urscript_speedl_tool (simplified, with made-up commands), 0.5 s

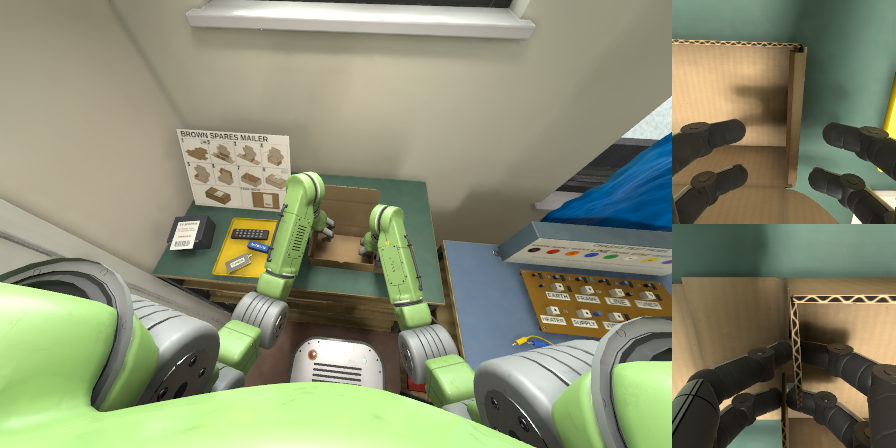R 138 741 352, 2 99 11, -100 1 10, 1, tips 18 0 144, 18 17 141, -18 8 139, -18 -9 139. L -73 661 383, 1 100 8, -99 0 12, 51, tips 18 33 135, 18 -34 136, -18 -34 136, -18 26 135. Base. Head 6 57. Camera 768, 0 84 54, 100 0 0

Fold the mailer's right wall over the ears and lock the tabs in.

right: speedl(in_tool([-0.019, -0.006, -0.163, 0.00, 0.21, 0.05]), a=5)
right: rq_move(159)
right: set_thumb([0.001, -0.083, 0.010])
right: set_index([0.000, 0.019, -0.017])
right: set_middle([0.000, 0.033, -0.013])
right: set_ring([0.000, -0.031, -0.014])
left: speedl(in_tool([0.002, -0.001, 0.027, 0.00, 0.12, 0.00]), a=5)
left: rq_move(102)
left: set_thumb([0.000, 0.016, 0.014])
left: set_index([0.000, -0.010, 0.008])
left: set_middle([0.000, -0.010, 0.008])
left: set_ring([0.000, 0.009, 0.008])
set_base([0.000, 0.000, 0.000])
set_head([0.00, 0.00])
